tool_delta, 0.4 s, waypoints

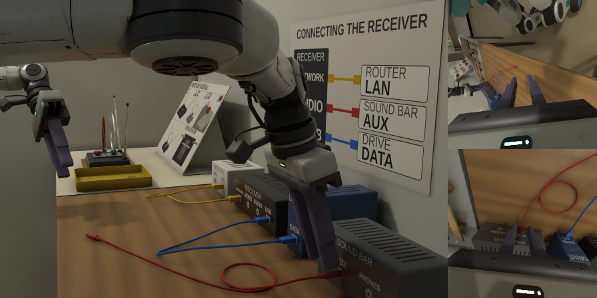R 144 276 671, 28 96 9, -33 0 95, 30. L -343 225 1029, 42 71 -57, -41 71 57, 30. Camera 338, 0 18 98, 100 0 0

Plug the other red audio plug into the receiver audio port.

R639456441500500500500 L500500500500500500500
